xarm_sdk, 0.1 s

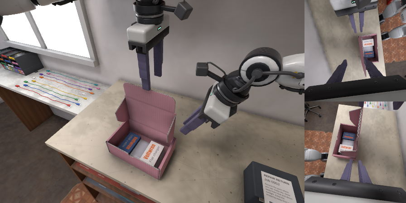R 474 -16 162, 10 40 -91, 97 -24 0, 22. L 534 110 285, 8 -2 -100, -96 25 -8, 67. Base. Camera 151 19 526, 74 18 -65, 23 -97 0
right.set_servo_cartesian([473.6, -16.3, 162.0, 179.8, -24.6, 75.9])
right.set_gripper_position(147)
left.set_servo_cartesian([534.1, 110.3, 285.1, -175.2, 0.2, -104.5])
left.set_gripper_position(444)
base.move(0.0, 0.0, 0.0)

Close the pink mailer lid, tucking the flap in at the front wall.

right.set_servo_cartesian([474.4, -16.0, 161.5, 179.7, -24.5, 76.0])
left.set_servo_cartesian([513.0, 115.8, 268.0, -173.8, -0.3, -104.5])
left.set_gripper_position(445)
base.move(0.1, 0.0, 0.0)
